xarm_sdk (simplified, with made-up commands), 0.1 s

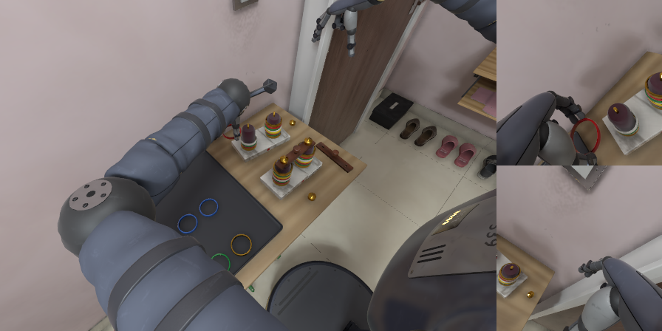R 540 -360 323, 0 0 -100, 100 0 0, 96, tips 15 -12 123, 24 105 124, 6 106 125, -10 40 66, -22 39 60. L 619 -40 157, -1 -4 -100, -97 23 0, 53, tips 15 -9 124, 24 -77 126, 6 -77 126, -10 -41 59, -21 -40 54. Base. Camera 209 222 645, 45 -35 -82, -65 -76 -3
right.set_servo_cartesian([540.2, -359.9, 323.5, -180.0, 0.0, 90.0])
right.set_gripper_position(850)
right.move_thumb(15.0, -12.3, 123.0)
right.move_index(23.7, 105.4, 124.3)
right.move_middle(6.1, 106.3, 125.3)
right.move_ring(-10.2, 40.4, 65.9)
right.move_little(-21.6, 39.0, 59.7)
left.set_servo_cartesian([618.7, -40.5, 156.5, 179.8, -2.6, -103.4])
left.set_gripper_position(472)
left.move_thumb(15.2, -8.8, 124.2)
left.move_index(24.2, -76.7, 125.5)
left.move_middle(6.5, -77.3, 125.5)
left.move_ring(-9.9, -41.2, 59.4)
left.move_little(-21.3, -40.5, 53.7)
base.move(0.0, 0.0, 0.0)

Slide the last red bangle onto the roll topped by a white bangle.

right.set_servo_cartesian([540.1, -359.9, 323.4, -180.1, 0.0, 90.0])
right.move_thumb(14.9, -12.0, 123.1)
right.move_index(23.8, 105.4, 124.3)
right.move_middle(5.4, 106.3, 125.3)
right.move_ring(-10.2, 40.4, 66.2)
right.move_little(-21.1, 39.2, 59.5)
left.set_servo_cartesian([621.5, -88.0, 153.8, 180.2, -2.8, -104.4])
left.set_gripper_position(344)
left.move_thumb(15.7, -15.3, 124.2)
left.move_index(24.0, -74.0, 125.3)
left.move_middle(6.4, -74.2, 124.7)
left.move_ring(-10.1, -40.9, 60.0)
left.move_little(-20.6, -40.1, 54.3)
